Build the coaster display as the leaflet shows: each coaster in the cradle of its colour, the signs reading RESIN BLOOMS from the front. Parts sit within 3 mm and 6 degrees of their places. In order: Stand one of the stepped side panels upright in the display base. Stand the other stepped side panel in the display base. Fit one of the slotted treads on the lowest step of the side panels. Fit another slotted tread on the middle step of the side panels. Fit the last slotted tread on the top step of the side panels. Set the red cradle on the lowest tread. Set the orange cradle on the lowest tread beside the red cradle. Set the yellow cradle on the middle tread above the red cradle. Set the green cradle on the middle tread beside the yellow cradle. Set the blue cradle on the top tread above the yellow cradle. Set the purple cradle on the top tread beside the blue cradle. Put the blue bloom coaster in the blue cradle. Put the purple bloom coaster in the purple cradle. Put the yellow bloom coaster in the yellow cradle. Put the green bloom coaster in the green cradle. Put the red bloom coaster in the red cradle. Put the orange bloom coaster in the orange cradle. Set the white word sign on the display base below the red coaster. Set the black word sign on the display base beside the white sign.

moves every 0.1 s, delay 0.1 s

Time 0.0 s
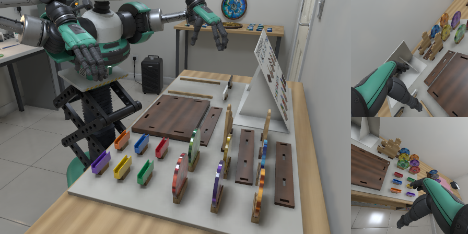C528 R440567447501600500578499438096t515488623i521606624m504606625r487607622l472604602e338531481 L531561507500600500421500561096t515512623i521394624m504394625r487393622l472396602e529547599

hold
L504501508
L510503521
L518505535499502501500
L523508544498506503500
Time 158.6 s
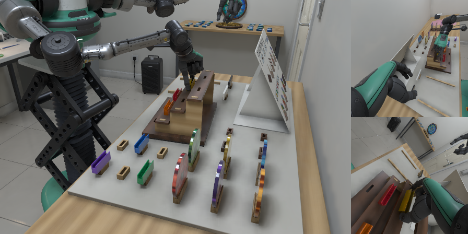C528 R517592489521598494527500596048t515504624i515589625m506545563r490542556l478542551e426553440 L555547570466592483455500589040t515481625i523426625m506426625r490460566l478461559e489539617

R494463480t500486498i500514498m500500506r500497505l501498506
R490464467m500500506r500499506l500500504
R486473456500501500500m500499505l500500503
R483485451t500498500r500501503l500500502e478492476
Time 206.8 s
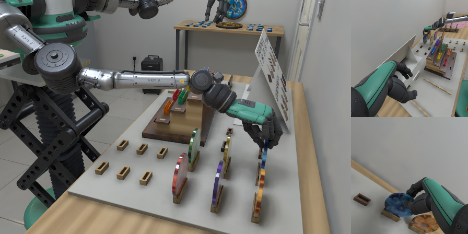C528 R558595395535593487588463470004t515537624i523556625m506556625r490540561l479540555e434554411 L542547566469592477440500580040t515481625i523426625m506426625r490460566l478461559e470539601

R492475521
R488473533500499501500m499492496r500501497l500500498
R486470541e494499492
R484469545501499502500
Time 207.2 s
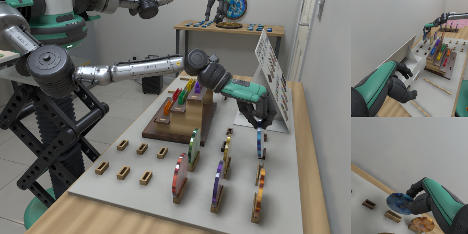C528 R555586403535593488588463470003t515537624i523555625m506555624r491540558l479540553e432554408 L543547566469592477440500580040t515481625i523426625m506426625r490460566l478461559e470539601

R484470545501499503500r499501499l500501499
R484471545501499504500
R485471546501499504500
R485471547501499504500t502520492m500492497r500501499l500501499
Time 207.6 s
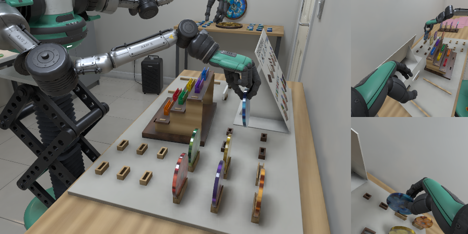C528 R548573423532594489590466471003t515537624i523555625m506555624r490542557l479541551e432553407 L542547566469592477440500580040t515481625i523426625m506426625r490460566l478461559e470539601

R484472547501499503500
R484472547501498503500e512490511
R484474547501498503500e514489513
R484474548501499504500e515489517
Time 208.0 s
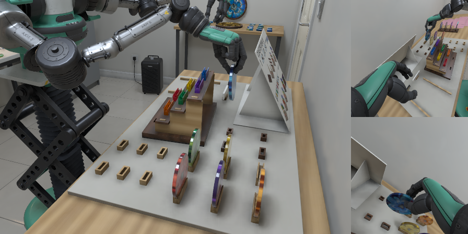C528 R542562443528595491591470472003t515537624i523555625m506555625r490542556l478542551e436551411 L543547566469592477440500580040t515481625i523426625m506426625r490460566l478461559e470539601

R484477548501499504500e516490521
R484477549501499503500e515489523
R483481549501499503500e514490525
R482486550501499503500e513491526
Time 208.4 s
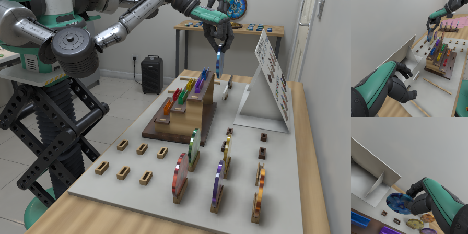C528 R536553463524597493593475473003t515537624i523555625m506555625r490542556l478542551e442547419 L543547566469592477440500580040t515481625i523426625m506426625r490460566l478461559e470539601

R483494549501499503500
R485501542
R489506532500499502500
R494508518
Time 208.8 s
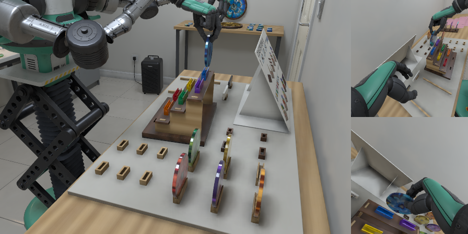C528 R530551482521598494594478474003t515537624i523555625m506555625r490542556l478542551e447544429 L543547566469592477440500580040t515481625i523426625m506426625r490460566l478461559e470539601

R498507506
R500505500501500500500
R500502499
hold
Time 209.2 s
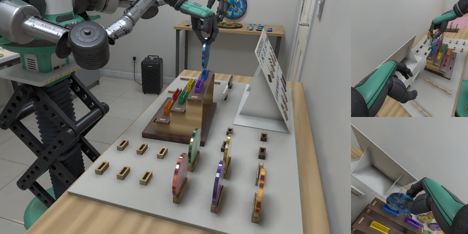C528 R529554485520598494594479475003t515537624i523555625m506555625r490542556l478542551e447546432 L543547566469592477440500580040t515481625i523426625m506426625r490460566l478461559e470539601

hold
R499500500t501520492i499492497r500501500
hold
hold
hold
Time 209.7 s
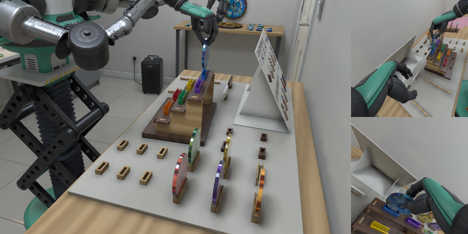C528 R529554485520598495594479474003t515537624i524555625m506555625r490543556l478542551e447546432 L543547566469592477440500580040t515481625i523426625m506426625r490460566l478461559e470539601

R500500500499499500500
R501501502499498500500
R501502502499497500500
R500502501
R500502500
